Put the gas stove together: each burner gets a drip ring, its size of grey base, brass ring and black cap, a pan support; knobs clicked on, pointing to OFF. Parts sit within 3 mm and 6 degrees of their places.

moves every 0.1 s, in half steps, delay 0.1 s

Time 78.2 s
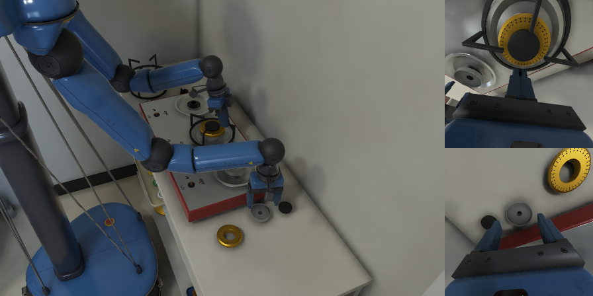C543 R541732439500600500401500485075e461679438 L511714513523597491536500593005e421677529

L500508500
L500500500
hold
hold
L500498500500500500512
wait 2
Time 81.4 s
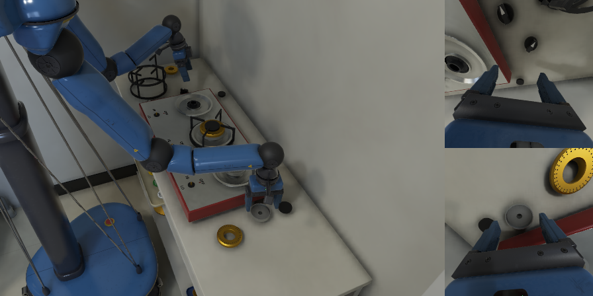C543 R541736439500600500401500485082e461679438 L470719606525597499504500600083e397686557

L457518600500488500500
L457518600500488500500
L456518599501488502500
L456518599503490500500
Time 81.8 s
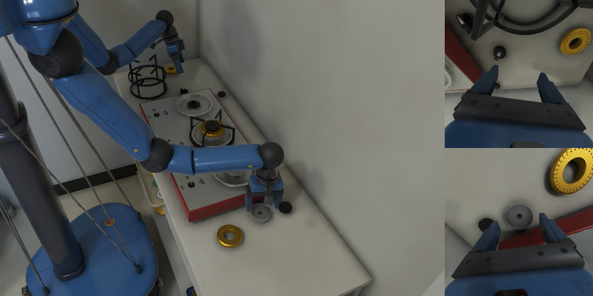C543 R541736439500600500401500485082e461679438 L461723628525597500495501600083e396683566

L456518599502492499500
L456518599500492500500
L458520592501492502500
L471530565503494500500
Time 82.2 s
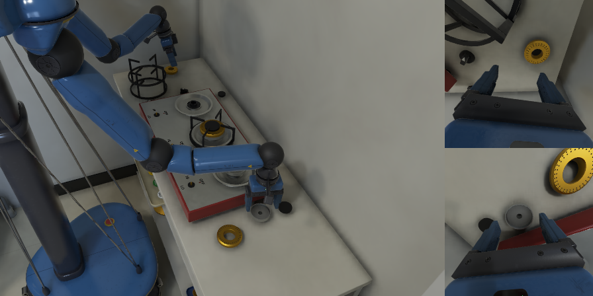C543 R541736439500600500401500485082e461679438 L451727650525597502488501599083e396677579

L485538534503496500500
L495532512
L500518503500498500500
L500506500
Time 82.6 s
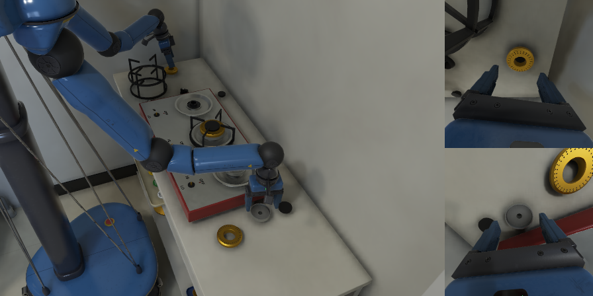C543 R541736439500600500401500485082e461679438 L448735657525597503486500599083e396674585

hold
hold
hold
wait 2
R498500501 L502500496
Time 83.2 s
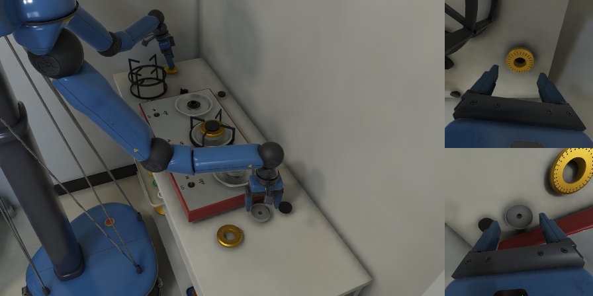C543 R541736439500600500401500485082e461679438 L448735657525597503485500599083e396674585

hold
hold
hold
R497520500
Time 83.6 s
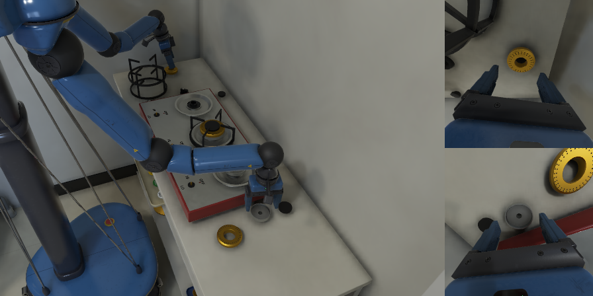C543 R541736439500600500401500485082e461679438 L448735657525597503485500599083e396674584

R497540500
R497544500
R500534500
R500520500
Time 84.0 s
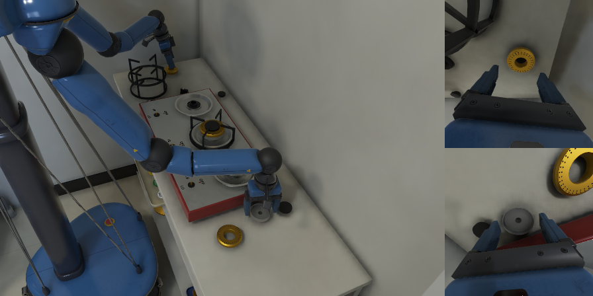C543 R540743439500600500401500485082e461679438 L448735657525597503485500599083e396674584

hold
hold
R499498498499500498460
R499500498500500500460
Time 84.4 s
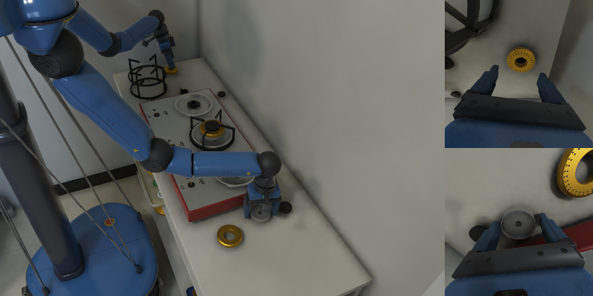C543 R540745439500600500401500485082e461679438 L448735657525597503485500599083e396674584

R498500501500500500460
hold
R500500500500500500460
R500500500500500500460
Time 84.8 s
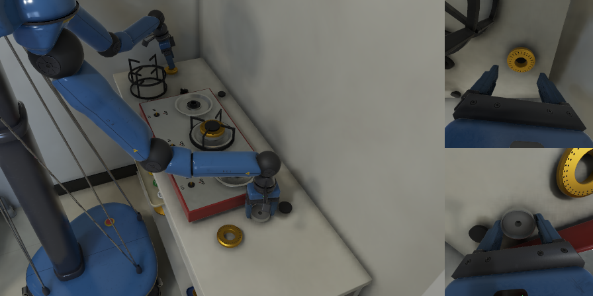C543 R540745439500600500401500485065e460679438 L448735657525597503485500599083e396674584

R500496500500500500490
R500472500500500500490
R500444500500500500490
R498418501
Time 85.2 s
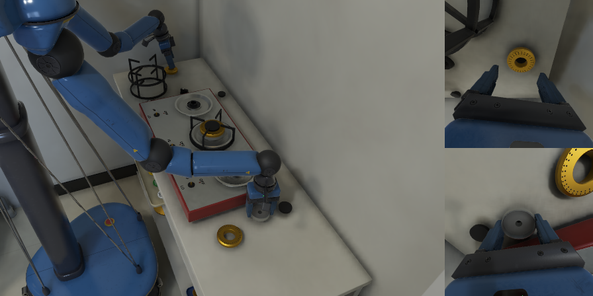C543 R540743439500600500401500485064e460679438 L448735657525597503485500599083e396674584

R495402510
R488406532
R480420557
R474438578500500497500
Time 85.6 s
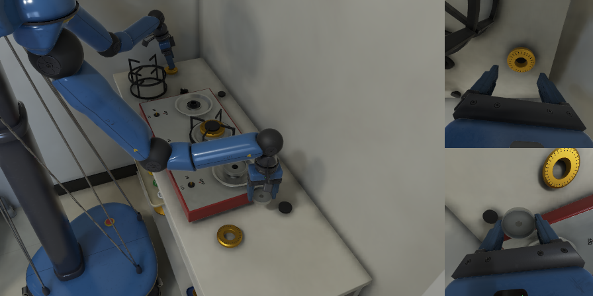C543 R538721444501600500401501485064e460679440 L448735657525597503485500599083e396674584

R472454590502500493500
R470466597505500490500
R469470598505500488500
R469476598506500489500 L500498500
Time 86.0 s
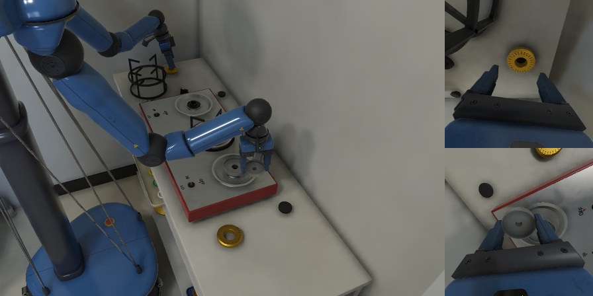C543 R533712461506600501401506485064e456681446 L448735657525597503485500599083e396674584

R469476598506500492500
R467478600506500495500
R468480601506500495500
R466484601506498498500
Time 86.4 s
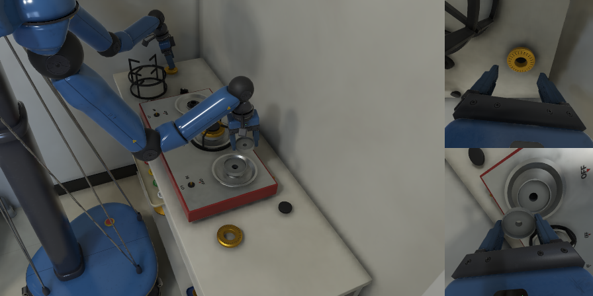C543 R526707483513599505402513486064e451682453 L448735657525597503485500599083e396674585

R462488599506498500500
R457494598504500502500
R452496594503500503500
R447498591502500506500
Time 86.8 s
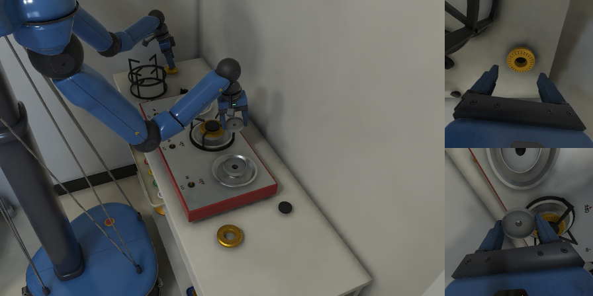C543 R518705505514599508402515486064e450681461 L448735657525597503485500599083e396674585

R442500589502500506500
R440500589501498504500
R440498589500498506500
R440500586498500507500
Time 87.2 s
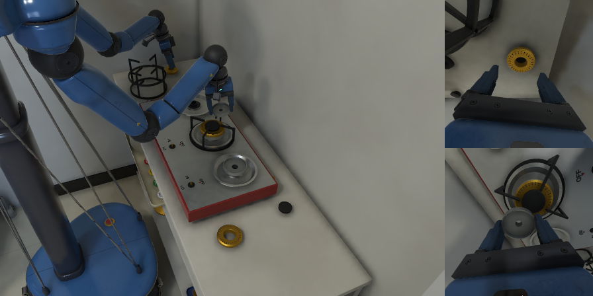C543 R505705526510599509402511486064e447679470 L448735657525597503485500599083e396674585

R440500586495500510500
R440506584491500511500
R440514584488500510500
R443530581491500508500
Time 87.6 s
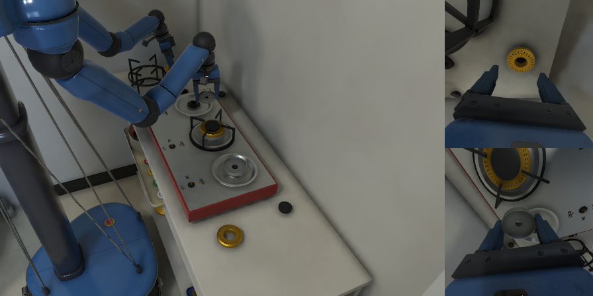C543 R492705545503600504401504485064e446674482 L448735657525597503485500599083e396674585

R449542576
R462550557
R476550534
R489538515
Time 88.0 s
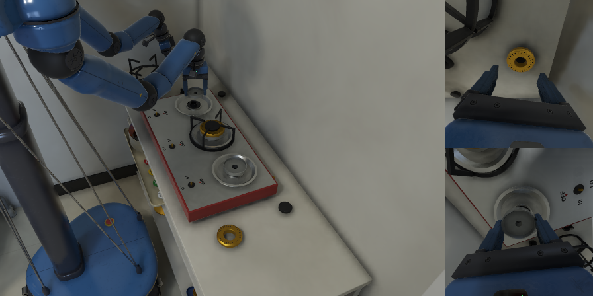C543 R480715562500600499401500485064e443667493 L448735657525597503485500599083e396674585

R497520505
hold
hold
hold
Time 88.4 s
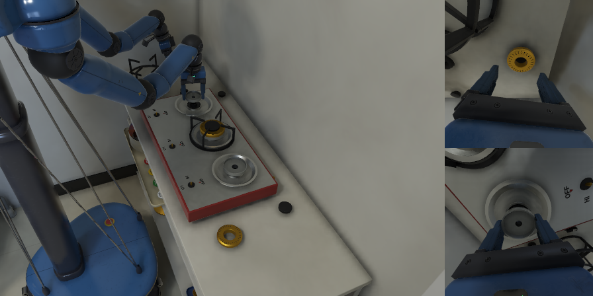C543 R479720563500600500401500485064e442667493 L448735657525597503485500599083e396674585

hold
R500508500 L497522500
R500516500 L496544501
R500522500 L497546503
R500524500 L498536501
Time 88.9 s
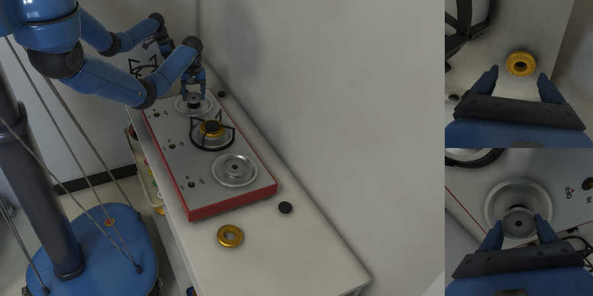C543 R479721563500600500401500485064e442667493 L447740657525597503485500599083e396674585

R500518500 L499520498
R500510500 L499506498
hold
hold
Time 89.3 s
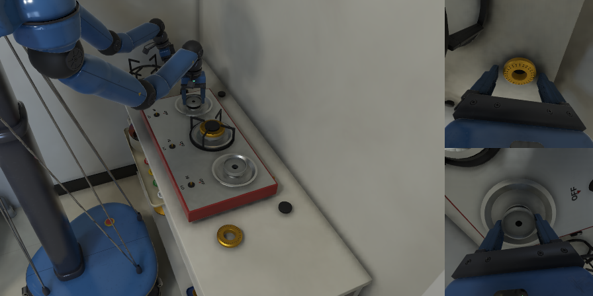C543 R480725563500600500401500485064e442667493 L447745657525597503485500599083e396673586

hold
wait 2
R500500500500500500511 L500500500501500502460
L500500500501500502460
L500500500500500500460
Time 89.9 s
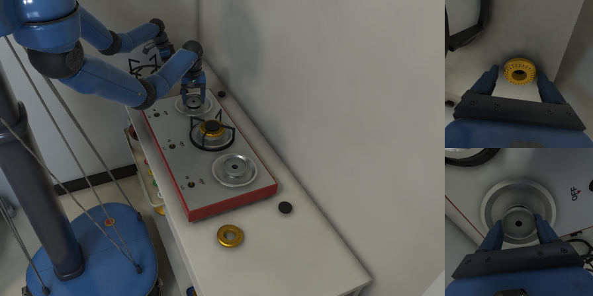C543 R480725563500600500401500485064e442667493 L447745657524597504485500599083e396673586

hold
R500500500 L500498500500500500460
L500498500500500500490
R500484497 L502484496500500500490
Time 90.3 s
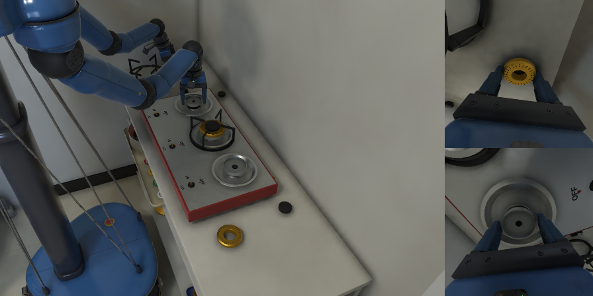C543 R480725564500600500401500485075e442667493 L447745657524597504485500599065e396673586

R502460493 L504460486500500500490
R506442474502504499518 L512440465
R511436446503510500500 L521432439
R517442422504514499500 L527438418
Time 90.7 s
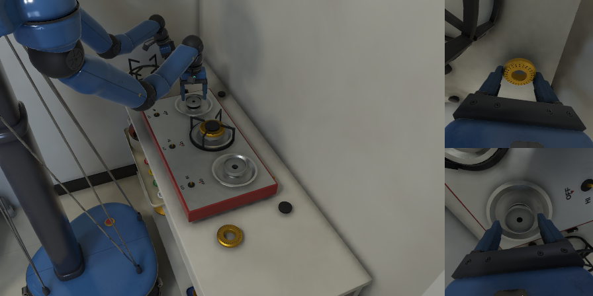C543 R480718561500600500401500486075e442669491 L449738654524597504485500599065e395676582

R522454409510518496500 L532454406
R525470404515520493500 L537466402
R528484401516522491500 L536472401
R527494400515524493500 L536474401
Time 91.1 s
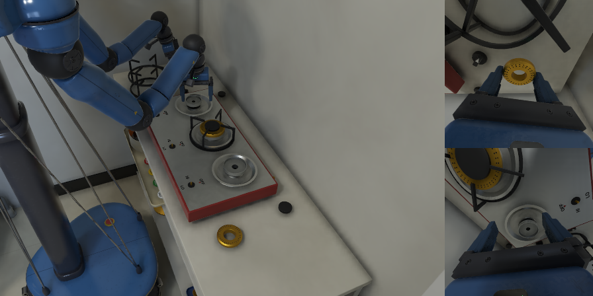C543 R485708543504600508400504499093e440679477 L456727634524597504485499599065e394683569

R526498398512526495500 L536474401
R527498397509526495500 L534474399
R527500397507526496500 L534474399
R526500398506528498500 L536472401
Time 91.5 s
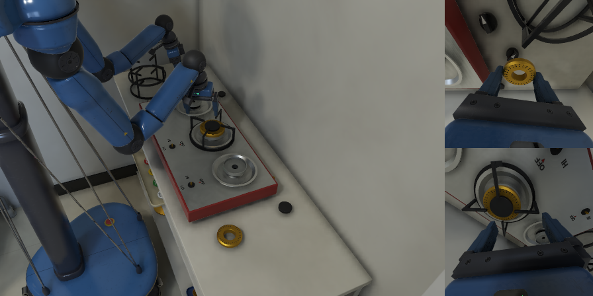C543 R492706517512598517403508522093e434688457 L464720610524597504485499599065e393687555

R527500397504530499500 L537472402
R526504396503530500500 L536474401
R525508397501530502500 L536474401
R525512397500530503500 L536476401
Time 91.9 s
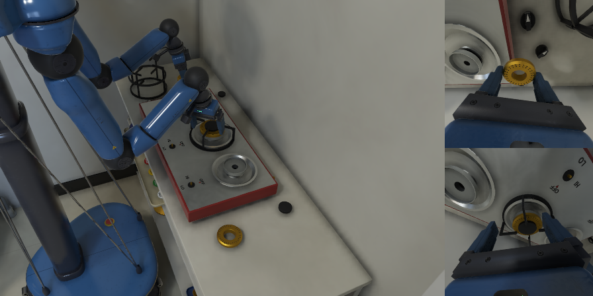C543 R497707497516597518409507540093e430690448 L471715590524597504485499599065e393688550

R525518397500530506500 L537480399
R523524398498530507500 L532494412
R523526401498530507500 L525512434
R523526401499530508500 L514522459
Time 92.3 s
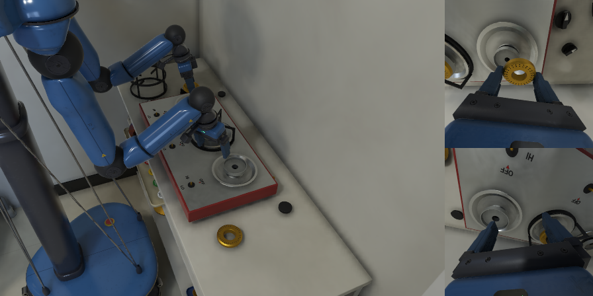C543 R502711474516598515420504560093e427691442 L479712569524597504485499599065e396688544

R524526400501528504500 L506520482
R524524400501526502500 L502510496
R524526400502526499500 L500502500
R527526400502526496500
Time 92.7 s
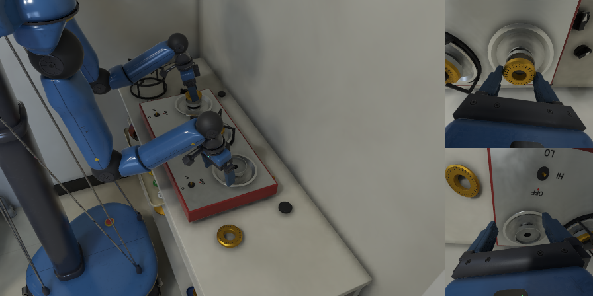C543 R508717449515598513437499578093e426692437 L481716563524597504485500599065e395689542

R526526401502524496500
R526530401499522496500
R525538404499520496500
R521546421500518497500
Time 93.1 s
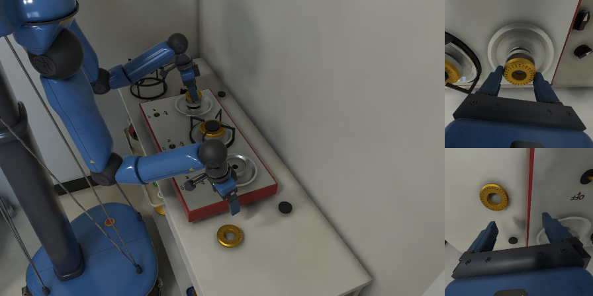C543 R512723430520597512450500587093e426691435 L481716563524597504485500599065e395689542

R515554450500514497500
R507548475500508497500
R502530490
R500512497
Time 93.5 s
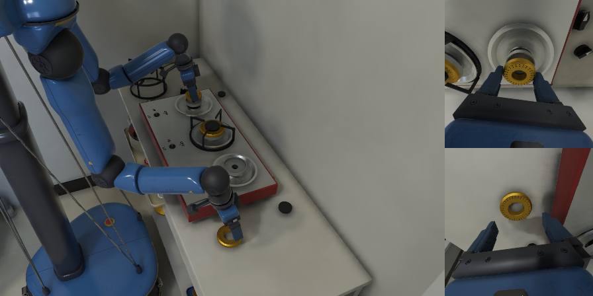C543 R516733418522597511460499592093e427691433 L481716563524597504485500599065e395689542

hold
hold
L499508498
L497518500
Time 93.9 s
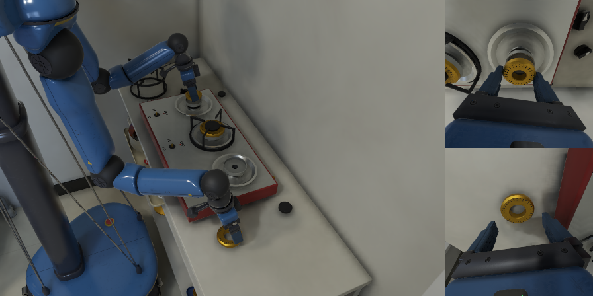C543 R516735417523597510460500592093e427691433 L481716563524597504485500599065e395689542

L498520501
L498514501
L500508500
L500506500
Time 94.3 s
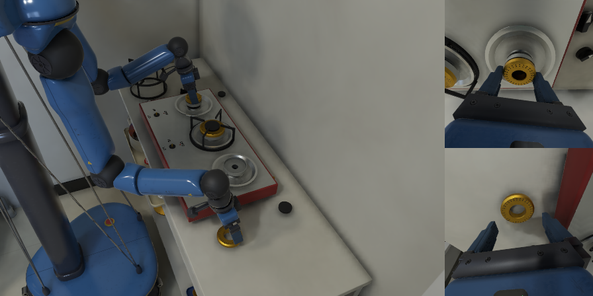C543 R516735417523597510460500592093e427691433 L481720563524597504485500599065e393689542

hold
hold
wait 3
L497500500
hold
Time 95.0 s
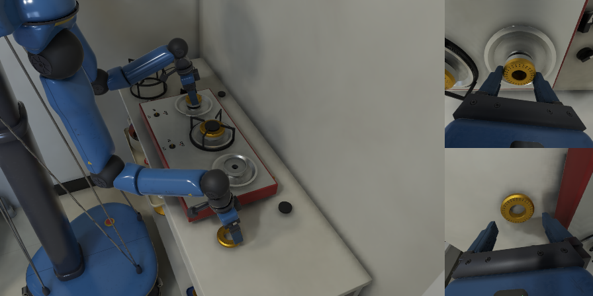C543 R516735417523597510460500592093e427691433 L481720563524597504485500599065e393689542

hold
L500502500
hold
L500502500500500500511
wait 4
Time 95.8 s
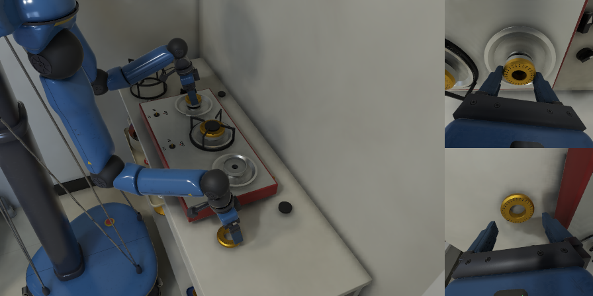C543 R516735417523597510460500592093e427691433 L480720563524597504485500599065e393689542

hold
L501488502
L504466505
L513458521500500500474
